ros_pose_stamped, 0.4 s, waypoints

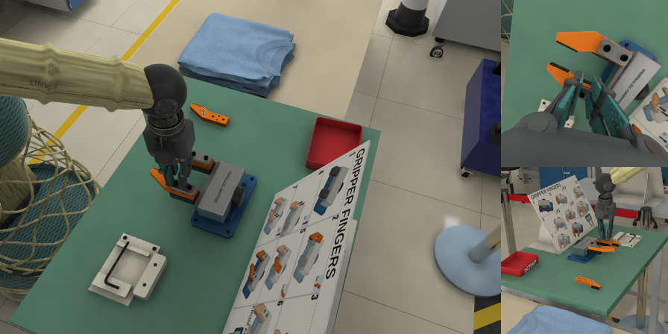R 750 -10 101, 0 -1 -100, 98 19 0, 16. Camera 1060 -401 787, -21 55 -81, 92 38 2
pose: {position: {x: 0.7501, y: -0.0102, z: 0.1006}, orientation: {x: 0.636, y: 0.771, z: -0.002, w: 0.004}}
gripper: {position: 0.0161}

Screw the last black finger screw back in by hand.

pose: {position: {x: 0.7394, y: -0.0181, z: 0.1012}, orientation: {x: 0.209, y: 0.978, z: -0.001, w: -0.002}}
